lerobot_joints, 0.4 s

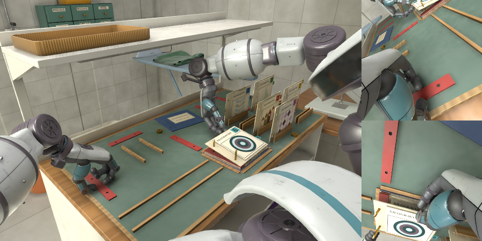R joints 145 21 -122 68 136 -106 38, 713 -105 81, -96 -5 -28, 28 -4 -96, 8, tips 25 61 151, 30 90 154, 8 89 157. L joints 109 79 -72 109 113 -64 -45, 647 370 8, 1 -1 -100, -35 94 -2, 9, tips 24 -36 133, 26 -77 135, 9 -54 90. Torso joints 283. Base. Camera -23 404 519, 82 -37 -43, -42 -91 -2
{"right_j1.pos": 144.6, "right_j2.pos": 21.0, "right_j3.pos": -122.2, "right_j4.pos": 68.3, "right_j5.pos": 136.3, "right_j6.pos": -105.6, "right_j7.pos": 37.6, "right_grip.pos": 7, "right_thumb_x.pos": 25.0, "right_thumb_y.pos": 60.7, "right_thumb_z.pos": 150.7, "right_index_x.pos": 30.3, "right_index_y.pos": 90.0, "right_index_z.pos": 154.4, "right_middle_x.pos": 8.3, "right_middle_y.pos": 88.7, "right_middle_z.pos": 157.1, "left_j1.pos": 109.4, "left_j2.pos": 78.9, "left_j3.pos": -71.5, "left_j4.pos": 109.0, "left_j5.pos": 113.4, "left_j6.pos": -64.4, "left_j7.pos": -45.4, "left_grip.pos": 8, "left_thumb_x.pos": 23.9, "left_thumb_y.pos": -35.9, "left_thumb_z.pos": 133.0, "left_index_x.pos": 26.4, "left_index_y.pos": -77.0, "left_index_z.pos": 134.6, "left_middle_x.pos": 8.7, "left_middle_y.pos": -53.9, "left_middle_z.pos": 90.3, "t1.pos": 283.0, "forward.pos": 0.0, "left.pos": 0.0, "turn_left.pos": 0.0}

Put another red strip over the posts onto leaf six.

{"right_j1.pos": 148.3, "right_j2.pos": 27.8, "right_j3.pos": -121.2, "right_j4.pos": 77.5, "right_j5.pos": 137.3, "right_j6.pos": -98.4, "right_j7.pos": 43.1, "right_grip.pos": 11, "right_thumb_x.pos": 22.5, "right_thumb_y.pos": 53.3, "right_thumb_z.pos": 152.2, "right_index_x.pos": 29.9, "right_index_y.pos": 89.9, "right_index_z.pos": 154.4, "right_middle_x.pos": 6.0, "right_middle_y.pos": 87.1, "right_middle_z.pos": 153.7, "left_j1.pos": 110.5, "left_j2.pos": 78.6, "left_j3.pos": -70.9, "left_j4.pos": 109.4, "left_j5.pos": 113.4, "left_j6.pos": -65.5, "left_j7.pos": -44.0, "left_grip.pos": 0, "left_thumb_x.pos": 24.0, "left_thumb_y.pos": -38.8, "left_thumb_z.pos": 132.5, "left_index_x.pos": 27.4, "left_index_y.pos": -73.0, "left_index_z.pos": 133.6, "left_middle_x.pos": 8.7, "left_middle_y.pos": -53.8, "left_middle_z.pos": 84.0, "t1.pos": 284.7, "forward.pos": -0.2, "left.pos": 0.1, "turn_left.pos": 0.0}
